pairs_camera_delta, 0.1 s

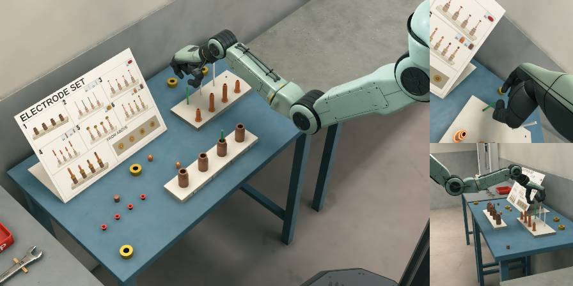R -94 -206 1929, -7 63 78, -73 -56 39, 10, tips 22 36 129, 23 77 131, 8 52 90, -14 49 80. Base. Camera 1402, 0 -68 -74

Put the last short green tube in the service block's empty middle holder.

position x=+0 y=+4 z=+5 rotation rx=+0.1 ry=+0.0 rz=+0.0 grip=-1 thumb thumb_x=+0 thumb_y=+0 thumb_z=+0 index index_x=+0 index_y=+0 index_z=+0 middle middle_x=+0 middle_y=+0 middle_z=+0 ring ring_x=+0 ring_y=+0 ring_z=+0 | base forward=+0 left=+0 turn_left=+0.0
